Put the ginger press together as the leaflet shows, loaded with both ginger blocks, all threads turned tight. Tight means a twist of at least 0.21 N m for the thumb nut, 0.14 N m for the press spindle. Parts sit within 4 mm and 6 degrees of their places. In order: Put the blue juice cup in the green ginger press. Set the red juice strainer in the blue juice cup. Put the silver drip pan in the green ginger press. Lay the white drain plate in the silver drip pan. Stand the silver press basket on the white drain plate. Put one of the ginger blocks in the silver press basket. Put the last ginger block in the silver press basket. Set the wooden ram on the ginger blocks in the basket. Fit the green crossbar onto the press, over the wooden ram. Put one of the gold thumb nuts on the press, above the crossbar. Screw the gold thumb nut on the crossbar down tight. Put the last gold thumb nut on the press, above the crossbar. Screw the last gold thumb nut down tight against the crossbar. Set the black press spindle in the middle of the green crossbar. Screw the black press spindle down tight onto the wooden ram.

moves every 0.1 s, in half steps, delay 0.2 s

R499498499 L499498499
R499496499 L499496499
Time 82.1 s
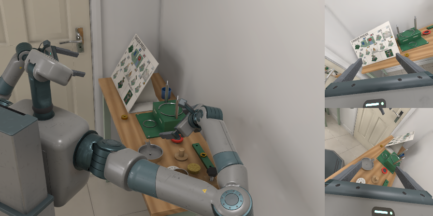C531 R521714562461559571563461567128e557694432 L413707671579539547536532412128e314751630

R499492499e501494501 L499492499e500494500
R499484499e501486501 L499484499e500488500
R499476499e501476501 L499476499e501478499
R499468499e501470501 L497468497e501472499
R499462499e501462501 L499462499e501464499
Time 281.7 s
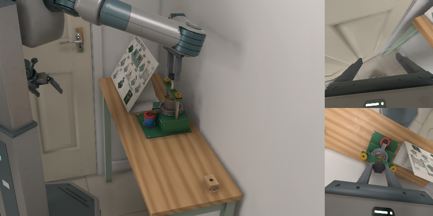C531 R523708649500600500463500593045e529628565 L358775717529581550596473488128e266689651

R496504499499642502500
R497504498500642503500
R497504498502642501500e497510498
R497502498500636500500
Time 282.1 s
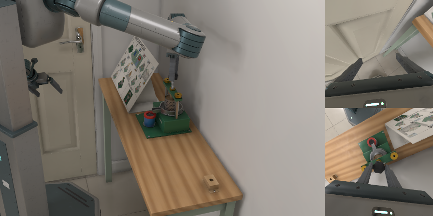C531 R523708649501600500546500589045e528630565 L358775717529581550596473488128e266689651

R497502498500596500500
R497502498500552500500
hold
hold
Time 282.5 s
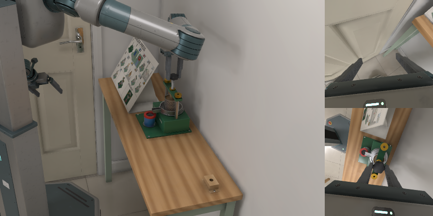C531 R523708649500600500593500538045e528632565 L358775717529581550596473488128e266690651

hold
R496502499500452500510
R496502499500404500509
R497502498500368500500
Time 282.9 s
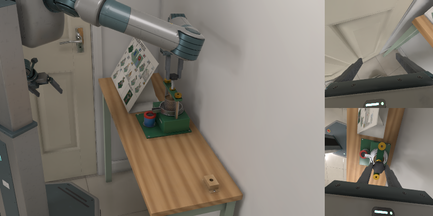C531 R523708649500600500592500539050e528632565 L358775717529581550596473488128e266690651

R497498498500360500500e503488502
R497496498500358500500
R497496498500358500500
R497496498500358500500
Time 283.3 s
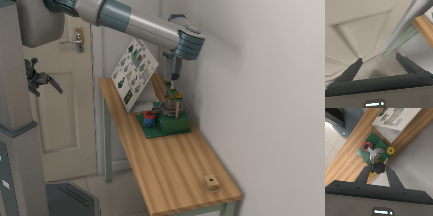C531 R523709649500600500545500589054e528630565 L358775717529581550596473488128e266689651

R498498499500358500500e505486504
R498498499500358500500
R498498499500358500500
R497496498500358500500
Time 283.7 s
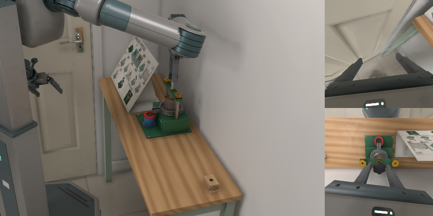C531 R523709649500600500462500593054e529628565 L358775717529581550596473488128e266690651

R497496498500358500500
R498496499501358498500
R498498499501358498500
R498498499500358500500e504488505
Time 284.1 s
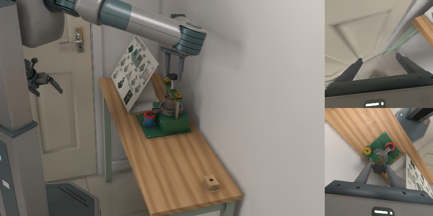C531 R523708648499600500402499522054e529627565 L358775717529581550596473488128e266690651

R498498499500358500500
R499496502500358500500
R499498502501356498500
R499498502501356498500
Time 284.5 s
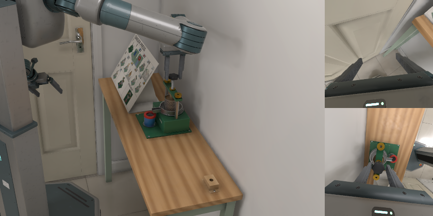C531 R523708648499600500414499450054e530625565 L358775717529581550596473488128e266690651

R498498499501358498500
R498498499500358500500e504488505
R498496499500358500500
R497496500500358500500
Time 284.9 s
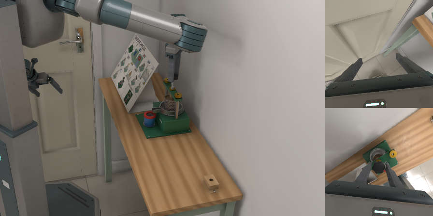C531 R523708649500600500482500402054e530624566 L358775717529581550596473488128e266690651

R497496500500358500500
R497498500501358498500
R497498500501358498500
R497498500500360500500
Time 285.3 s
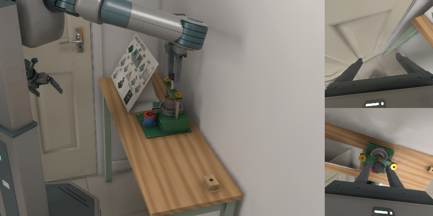C531 R523708649500600500570500429054e530623566 L358775717529581550596473488128e266690651

R497496500500392500500
R497498500500438500500
hold
hold
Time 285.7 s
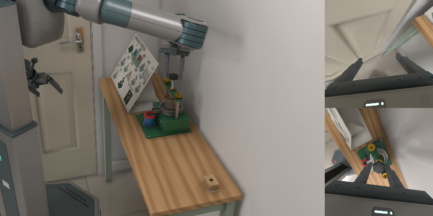C531 R523708649500600500599500486054e531622566 L358775717529581550596473488128e266690651

hold
R497498498500548500485e500496503
R498498499500594500500
R498498499500632500500
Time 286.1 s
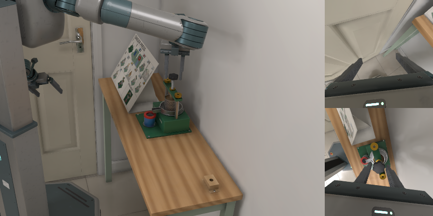C531 R523708649500600500599500490054e531622566 L358775717529581550596473488128e266690651

R498498499500640500500
R498498499500642500500
R500498497500642500492
R500498497500642500500e499506502
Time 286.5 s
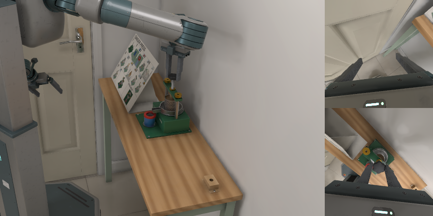C531 R523708649500600500566500425045e530623566 L358775717529581550596473488128e266689651

R498498496500642500500
R498498496500644500500
R498498496500644500500
R498498496500642500500e499506502
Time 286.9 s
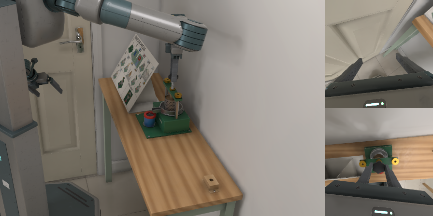C531 R523709649500600500487500401045e530624566 L358775717529581550596473488128e266689651

R498498496500642500500
R496498495500642500500
R496498495500644500500
R496498495500642500500
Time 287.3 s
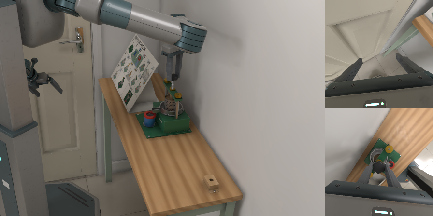C531 R523709649500600500417500445045e530626566 L358775717529581550596473488128e266690651

R496498495500642500500e498504499
R495498496500642500500
R495498496500642500500
R495498496500642500500
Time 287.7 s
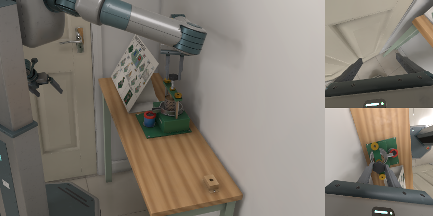C531 R523709649500600500407500537045e529627565 L358775717529581550596473488128e266689651

R495498496500642500500
R495498496500644500500e498506499
R494498498500644500500
R494498498500642500500
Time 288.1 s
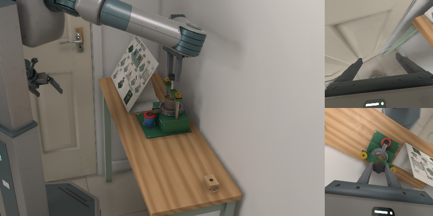C531 R523709649500600500457500590045e529629565 L358775717529581550596473488128e266689651

R494498498500642500500
R494498498500642500500
R496498499500642500500e498508499
R496498499500640500500
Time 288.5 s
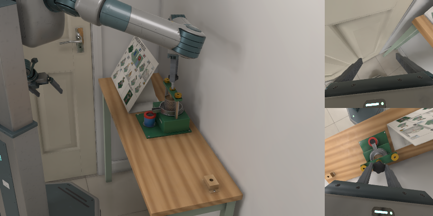C531 R523709649500600500541500591045e528631565 L359775717529581550596473488128e266689651

R496498499500608500500
R496496499500562500500
hold
hold
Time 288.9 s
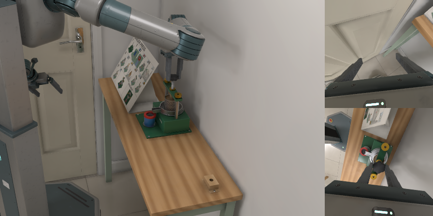C531 R523709649500600500592500539045e528632565 L358775717529581550596473488128e266689651

hold
hold
hold
R496496499500454500510
R496496499500406500509
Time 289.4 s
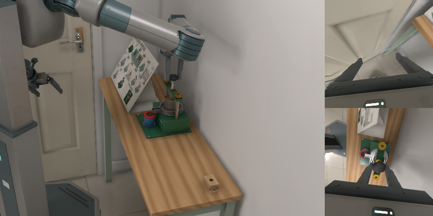C531 R523709649500600500594500534045e528632565 L358775717529581550596473488128e266689651

R496496499500368500500
R496498499500360500500e504486501
R498498499500358500500
R498498499500358500500
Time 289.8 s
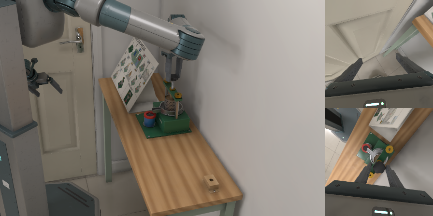C531 R523709649500600500554500584054e528631565 L358775717529581550596473488128e266689651

R498498496500358500500
R497498498500358500500
R497498498500358500500
R498498499500358500500
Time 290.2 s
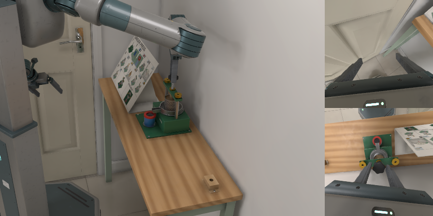C531 R523709649500600500472500596054e529629565 L358775717529581550596473488128e266689651

R498498499500358500500e505486504
R498496499500358500500
R498496499500358500500
R498496499500358500500
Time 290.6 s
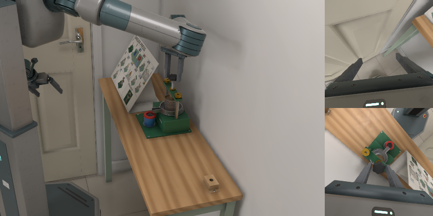C531 R523709648500600500405500532054e529627565 L358775717529581550596473488128e266690651

R498498499500358500500
R498498499501356498500
R498498499501356498500
R500498500500358500500e504488505
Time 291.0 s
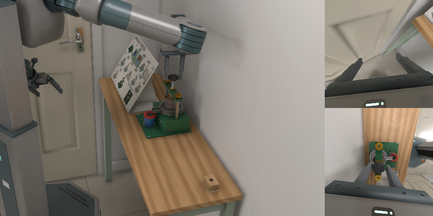C531 R523709648500600500409499459054e530626565 L358775717529581550596473488128e266690651

R499498502500358500500
R499498502500358500500
R497498500500358500500
R497498500501358498500
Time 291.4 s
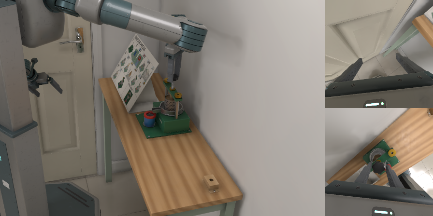C531 R523709649500600500471500404054e530624566 L358775717529581550596473488128e266690651

R497496500501362498500
R497498500500400500500
R497498500500446500500
hold
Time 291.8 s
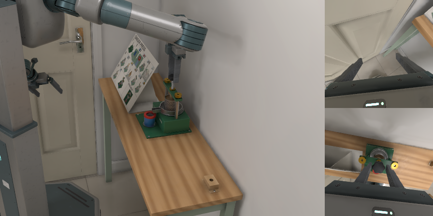C531 R523709649500600500549500413054e530624566 L358775717529581550596473488128e266690651

hold
hold
R497498498500548500485e500498503
R497498498500596500500
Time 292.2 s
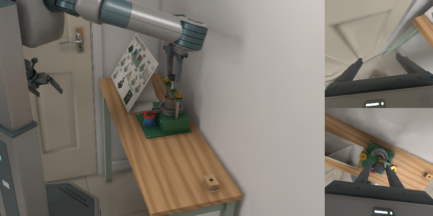C531 R523709649500600500555500416053e530624566 L358775717529581550596473488128e266690651

R498498496500632500500
R498498496500642500500
R498498496500642500493
R498498496500644500500e498506499
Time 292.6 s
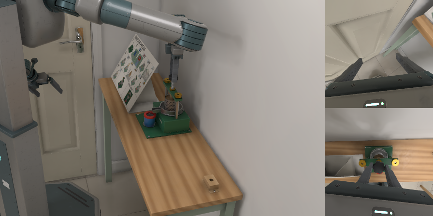C531 R523709649500600500493500400045e530624566 L358775717529581550596473488128e266689651

R498498496500642500500
R496498495500642500500
R495498496500642500500
R495498496500642500500e498506499
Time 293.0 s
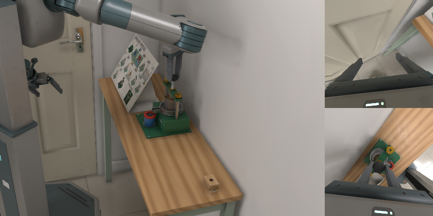C531 R523709649500600500414500449045e530626566 L358775717529581550596473488128e266689651

R495498496500642500500
R495498496500642500500
R495498496500644500500
R495498496500644500500
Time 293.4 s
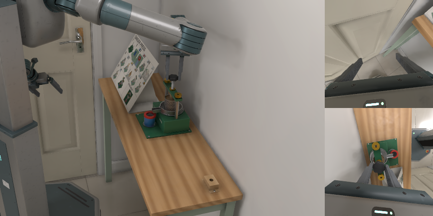C531 R523710649500600500402500521045e529627565 L358775717529581550596473488128e266689651

R495498496500642500500e499506502
R495498496500642500500
R494498498500642500500
R494498498500642500500
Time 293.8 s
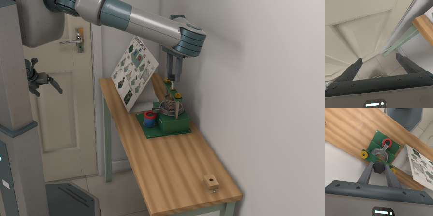C531 R523710649500600500452500588045e529628565 L358775717529581550596473488128e266689651

R496498499502642501500
R496498499502642501500e497510498
R496498499502644501500
R496498499500644500500
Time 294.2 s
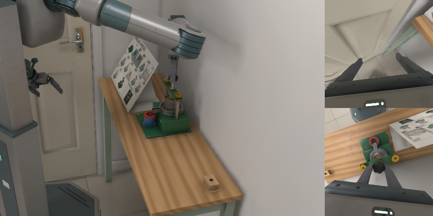C531 R523710649500600500534500594045e528631565 L359775717529581550596473488128e266689651

R496498499500638500500e498506499
R497498498500598500500
R497498498500552500500
hold
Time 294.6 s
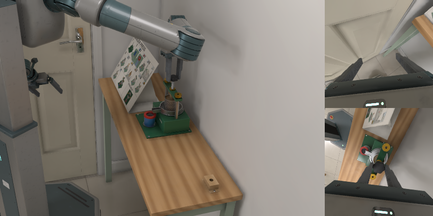C531 R523710649500600500591500541045e528632565 L358775717529581550596473488128e266689651

R496498499500504500500
hold
hold
R496498499500452500510
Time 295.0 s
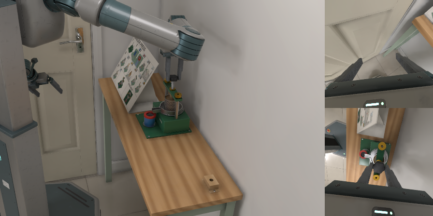C531 R523710649500600500594500534045e528632565 L358775717529581550596473488128e266689651

R496498499500404500500
R496496499500368500500
R497496498500360500500
R497496498500358500500
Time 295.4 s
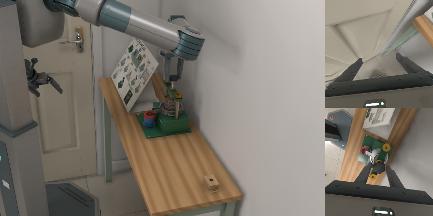C531 R523710649500600500571500570055e528631565 L358775717529581550596473488128e266689651

R497498498500358500500
R498498499500358500500e504486501
R498498499500358500500
R498498499500358500500
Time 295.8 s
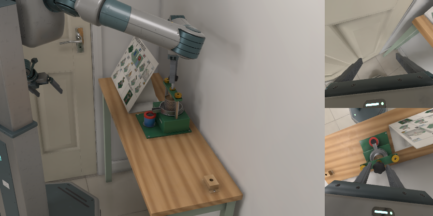C531 R522710649500600500494500600055e528630565 L358775717529581550596473488128e266689651

R497498498500356500500
R500496497500358500500
R500498497500358500500
R498498499500358500500e504490505
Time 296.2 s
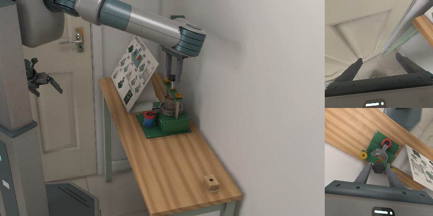C531 R523710648500600500414500552055e529628565 L358775717529581550596473488128e266689651

R498498499500358500500
R500496500501358498500
R498498499501358498500
R497498500500356500500
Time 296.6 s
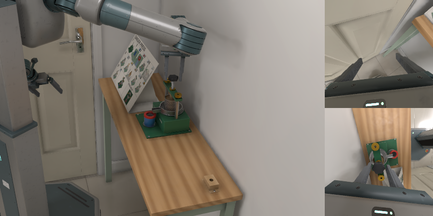C531 R523710648500600500402499480055e529626565 L358775717529581550596473488128e266690651

R497498500500356500500e504488508
R499496502500358500500
R498498499500358500500
R497498500501366498500
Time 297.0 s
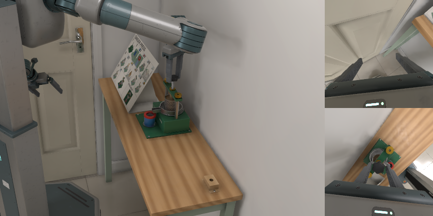C531 R523710648500600500452500412055e530625566 L358775717529581550596473488128e266689651

R497498500501406498500
R497496500501452498500
R498498499500486500500
R498498499
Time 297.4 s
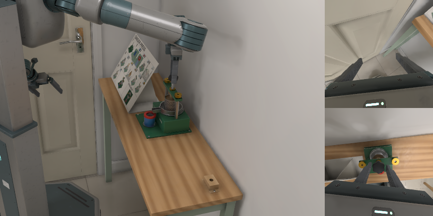C531 R523710649500600500512500401055e530624566 L358775717529581550596473488128e266689651

hold
R496498499500508500484
R496498499500548500500
R497498498500592500500
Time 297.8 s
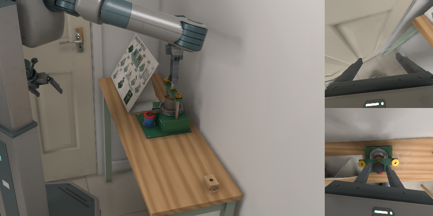C531 R523710649500600500512500401055e530624566 L358775717529581550596473488128e266689651

R498498496500626500500
R498498496500638500500e498506499
R496498495500642500493
R496498495500644500504
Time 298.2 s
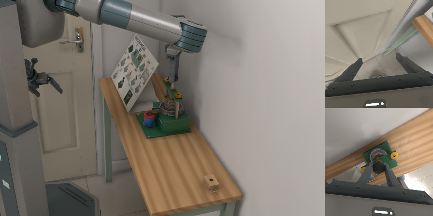C531 R523710649500600500451500413044e530625566 L358775717529581550596473488128e266689651

R495498496499644502500
R495498496499644502500e500502500
R495498496499642502500
R495498496499642502500
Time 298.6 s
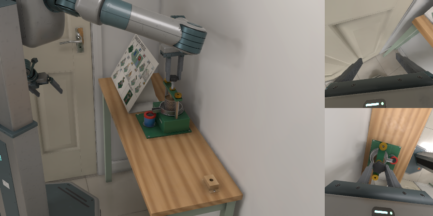C531 R523710649500600500402500481044e529627565 L358775717529581550596473488128e266689651

R495498496499642502500
R495498496499642502500
R495498496499642502500
R495498496499642502500
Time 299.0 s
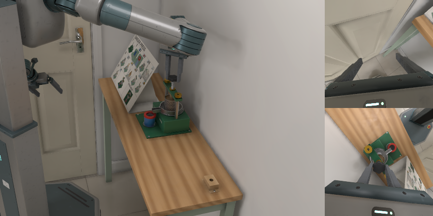C531 R523710649500600500421500561044e529628565 L358775717529581550596473488128e266689651

R494498498500644500500
R494498498502644501500e498504499
R496498499502644501500
R496498499502642501500
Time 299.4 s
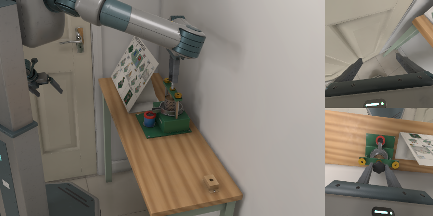C531 R523711649500600500505500600044e528630565 L359775717529581550596473488128e266689651

R496498499502642501500
R496498499502642501500
R497498498500634500500
R497498498500596500500
